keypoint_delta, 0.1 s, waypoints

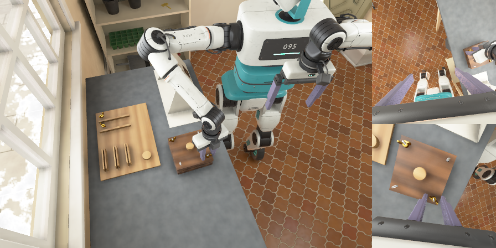R 83 879 444, 0 100 0, 88 0 47, 40. L 337 603 492, 0 100 0, -100 0 -8, 128. Base. Camera 1769, -1 83 56, 100 1 0

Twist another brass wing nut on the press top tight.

R500500500537500518464500484 L500500500 B500500500
